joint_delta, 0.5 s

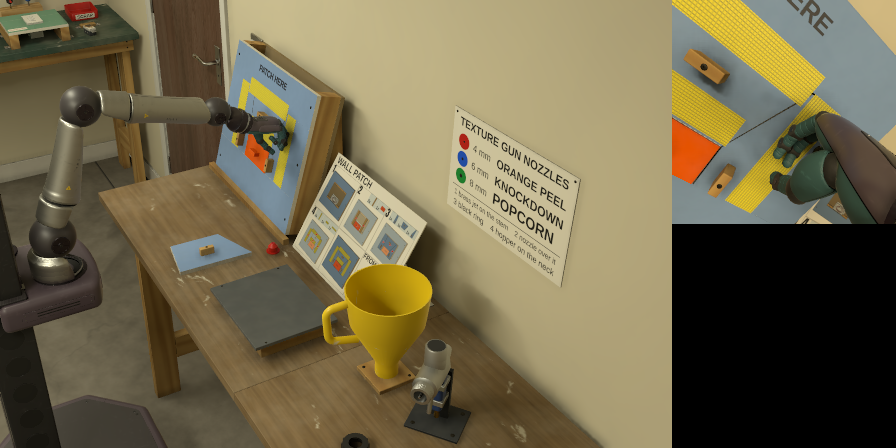R joints -7 21 -10 83 11 20 -9, 704 16 246, 34 0 -94, 94 1 34, 12, tips 15 33 124, 23 62 125, 6 58 124, -10 41 66, -21 39 60. Torso joints 602. Base. Camera -215 -1934 1334, 42 74 -53, 87 -49 1

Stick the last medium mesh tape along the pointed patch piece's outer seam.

R555516577642528340452503t500500500i500500500m501507502r500500499l500500500 B500500500
